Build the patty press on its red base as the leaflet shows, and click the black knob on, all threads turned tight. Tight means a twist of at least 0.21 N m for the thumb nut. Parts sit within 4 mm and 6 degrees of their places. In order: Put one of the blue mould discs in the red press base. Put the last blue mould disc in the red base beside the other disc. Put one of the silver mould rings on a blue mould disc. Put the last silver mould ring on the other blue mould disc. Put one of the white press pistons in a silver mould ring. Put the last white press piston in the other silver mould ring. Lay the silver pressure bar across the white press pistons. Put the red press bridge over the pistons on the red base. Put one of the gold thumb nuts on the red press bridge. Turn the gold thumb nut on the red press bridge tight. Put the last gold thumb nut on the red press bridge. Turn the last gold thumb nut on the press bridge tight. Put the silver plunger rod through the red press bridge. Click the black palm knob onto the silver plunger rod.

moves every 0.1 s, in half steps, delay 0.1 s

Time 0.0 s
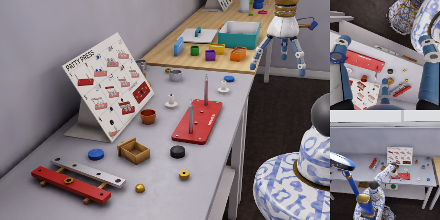C527 R583598523500600501457501410142t500418647i571541647m429541647e635532461

hold
R500494500
R500480500e500482500
R500464500e500464500
R500456500e500454500
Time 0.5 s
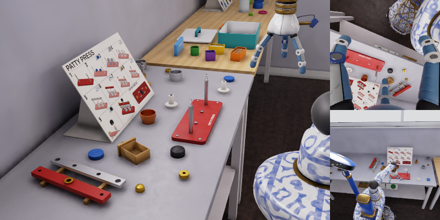C527 R583595523500600501457501410142t500418647i571541647m429541647e636531461

R500460500e500456500
R500470500e500466500
hold
hold
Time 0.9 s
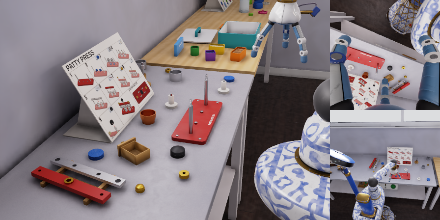C527 R583588523500600501457501410142t500418647i571541647m429541647e635522461

hold
hold
hold
B502496501
B507487504
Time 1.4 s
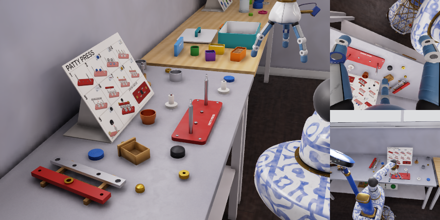C527 R583588523500600501457501410142t500418647i571541647m429541647e636522461

B514475508
B520463512
B525455514
B528448516
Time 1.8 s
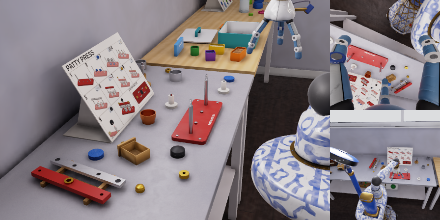C527 R580588533500600501459501409142t500418647i571541647m429541647e635522472

B530445517
B531444518
B530447517
B527452515
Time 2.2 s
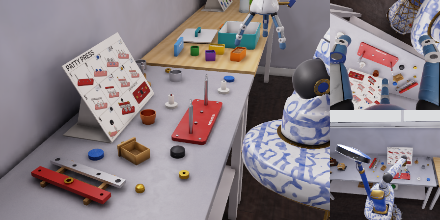C527 R575588558500600501463501407142t500418647i571541647m429541647e632522499

B522460513
B516470510
B510482506
hold
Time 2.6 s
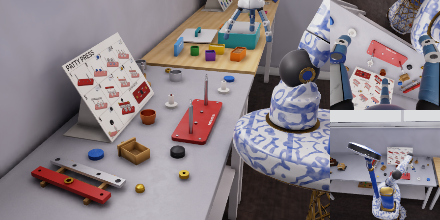C527 R570588575500600501467500406142t500418647i571541647m429541647e629522519

hold
hold
hold
hold
